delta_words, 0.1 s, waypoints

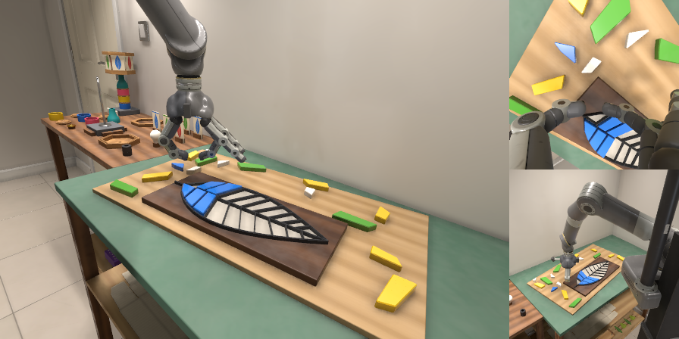R -145 260 657, 3 100 0, 99 -3 10, 25, tips 0 -25 158, 30 125 156, 0 23 160, -30 125 157. Base. Camera 339, 2 39 92, 100 -6 0

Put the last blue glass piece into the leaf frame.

R left 38 down 6 away 53 tipaway 1 ccw 34 open 1t500499501i500500500m500500501r500500500 B500500500
